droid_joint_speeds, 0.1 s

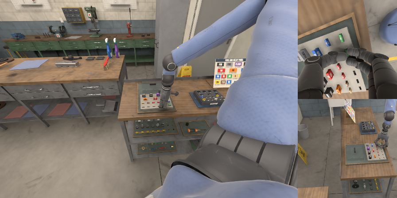R joints -26 124 2 131 -50 0 16, 532 -514 32, 9 -6 -99, -58 81 -10, 0, tips 0 -12 159, 15 8 160, -15 7 159. Torso joints 646. Base. Head -37 40. Camera 122 -59 611, 61 -46 -65, -61 -80 0

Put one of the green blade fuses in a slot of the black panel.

[0.00, 0.00, 0.00, 0.00, 0.00, 0.00, 0.00, 1.00, 0.000, 0.016, 0.002, 0.000, -0.011, 0.002, 0.000, -0.010, 0.001, 0.000, 0.000, 0.000, 0.00, 0.00, 0.00]
